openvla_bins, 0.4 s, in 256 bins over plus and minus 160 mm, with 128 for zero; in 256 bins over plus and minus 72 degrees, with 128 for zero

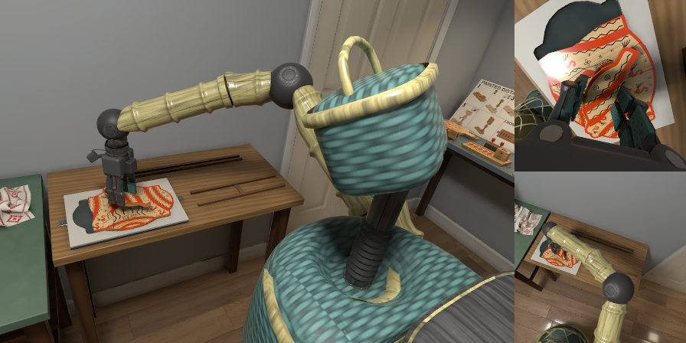R -411 68 1060, -11 84 53, 24 -49 84, 51. Base. Camera 1516, 12 -84 -53

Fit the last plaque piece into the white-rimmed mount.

59 144 97 121 174 157 105 128 128 128
